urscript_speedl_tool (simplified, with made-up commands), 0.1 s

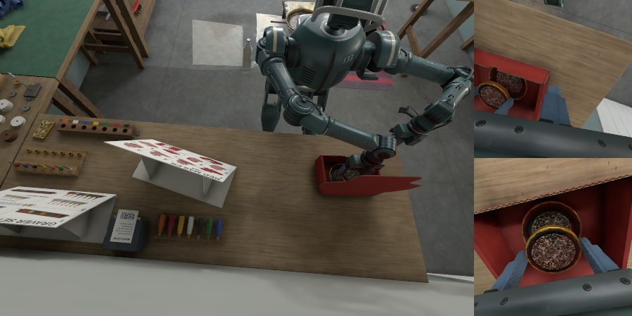R 494 822 271, 1 100 -9, 100 -1 -1, 86. L 642 779 369, -16 98 -15, 99 16 -2, 0. Base. Camera 906, 2 93 37, 100 -2 0

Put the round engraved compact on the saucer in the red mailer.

right: speedl(in_tool([0.009, -0.001, 0.131, 0.00, 0.00, 0.00]), a=5)
right: rq_move(79)
left: speedl(in_tool([0.000, 0.000, 0.000, 0.00, 0.00, 0.00]), a=5)
left: rq_move(255)
set_base([0.000, 0.000, 0.00])
